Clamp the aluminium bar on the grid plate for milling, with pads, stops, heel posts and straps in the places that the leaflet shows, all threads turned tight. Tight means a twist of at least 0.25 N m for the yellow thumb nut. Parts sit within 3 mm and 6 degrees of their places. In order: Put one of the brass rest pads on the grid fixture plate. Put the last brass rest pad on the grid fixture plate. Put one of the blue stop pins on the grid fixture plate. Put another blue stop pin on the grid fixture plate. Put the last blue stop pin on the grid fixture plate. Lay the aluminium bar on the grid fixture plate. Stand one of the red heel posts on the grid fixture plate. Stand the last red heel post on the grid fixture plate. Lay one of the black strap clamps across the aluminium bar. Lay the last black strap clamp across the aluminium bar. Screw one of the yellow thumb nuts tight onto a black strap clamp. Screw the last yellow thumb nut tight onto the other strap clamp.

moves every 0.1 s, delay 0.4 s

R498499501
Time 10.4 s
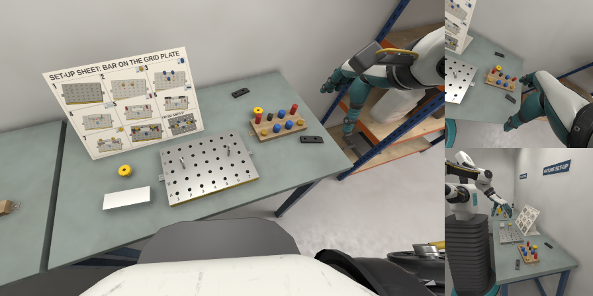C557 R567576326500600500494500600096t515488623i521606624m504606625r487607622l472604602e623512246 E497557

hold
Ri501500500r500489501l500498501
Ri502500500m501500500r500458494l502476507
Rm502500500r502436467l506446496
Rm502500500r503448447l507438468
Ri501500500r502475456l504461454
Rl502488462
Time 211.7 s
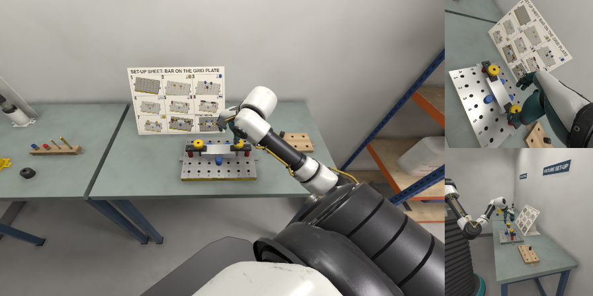C550 R510625371500600500445499584065t515506624i524587625m506587625r490540564l478539558e577614304 E465550

hold
hold
hold
hold
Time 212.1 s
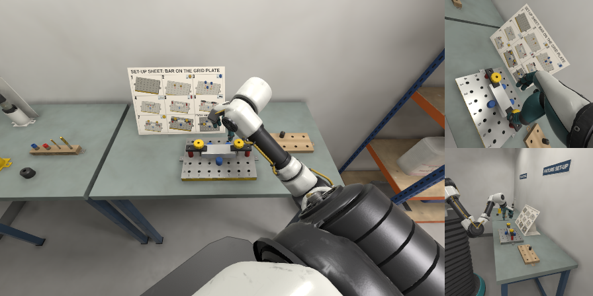C550 R506619369500600500445500584065t515506624i524587625m506587625r490540566l478539559e566619305 E465550

hold
hold
hold
hold
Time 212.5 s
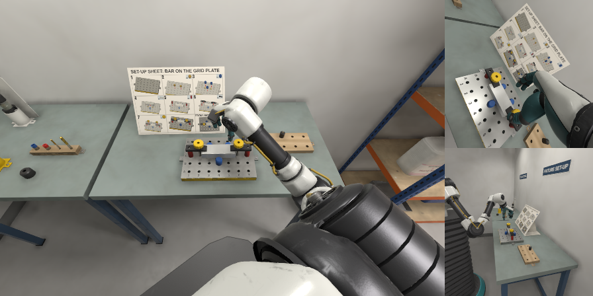C550 R506619369500600500445500584065t515506624i524587625m506587625r490540566l478539560e566619305 E465550

hold
hold
hold
hold
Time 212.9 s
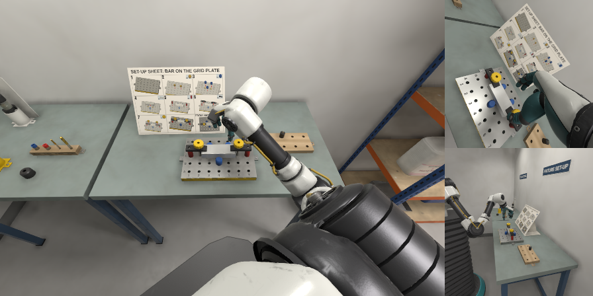C550 R506619369500600500445500584065t515506624i524587625m506587625r490540566l478539560e566619305 E465550

done
